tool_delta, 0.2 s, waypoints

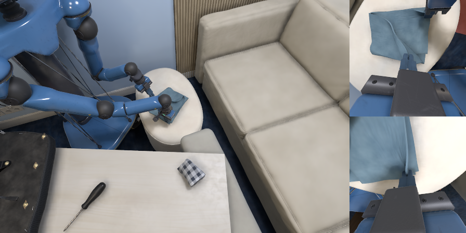R -87 1071 595, -1 100 1, 85 1 -53, 3. L -187 982 735, 41 90 -16, -66 16 -74, 3. Camera 1497, -3 86 50, 100 4 0

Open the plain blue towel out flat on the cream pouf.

R500503498498501499497 L500500500500500500498
